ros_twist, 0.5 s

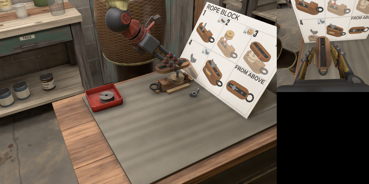R 503 87 133, -19 66 -73, 96 28 1, 59. Camera 1369 -144 621, -81 9 -57, 16 99 -7

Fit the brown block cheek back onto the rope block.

twist: {linear: {x: -0.008, y: 0.007, z: -0.030}, angular: {x: 0.01, y: 0.00, z: 0.03}}
gripper: {position: 0.050}
